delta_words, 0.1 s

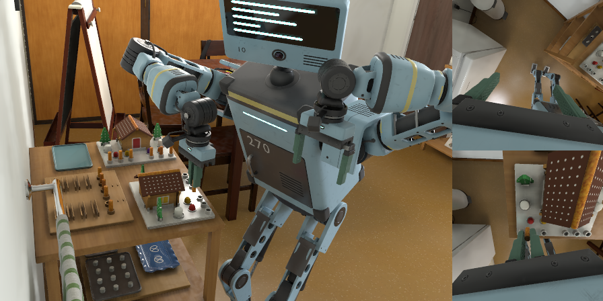R -37 625 1083, -1 100 0, -61 -1 79, 11. L 247 451 881, 0 100 0, -70 0 72, 110. Base. Camera 740, 4 43 90, 100 -8 0

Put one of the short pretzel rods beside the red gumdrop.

R right 37 down 34 tipaway 0 close 1 L right 0 B500500500
